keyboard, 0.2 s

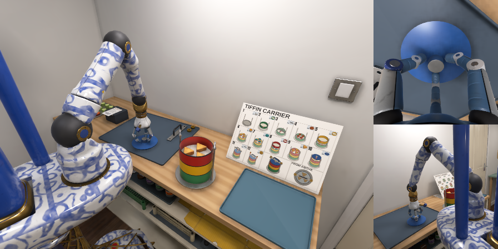R -246 616 911, 0 100 -1, -85 0 53, 43, tips 0 -29 146, 26 15 147, -26 15 147. Base. Camera 648, 0 50 87, 100 0 0

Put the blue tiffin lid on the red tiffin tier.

-
